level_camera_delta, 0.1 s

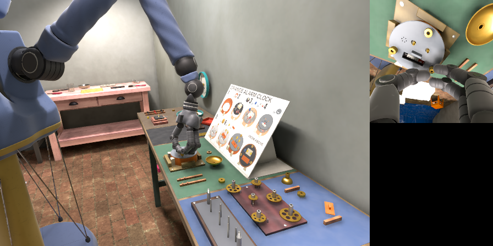R -38 416 870, -25 94 -23, 67 -1 -75, 1, tips 0 -14 159, 15 13 161, -15 6 158. Base. Camera 1281, -2 32 95, 100 6 0

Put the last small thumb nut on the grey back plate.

R500507499500500500499t500505496i500491495m500500500 B500500500
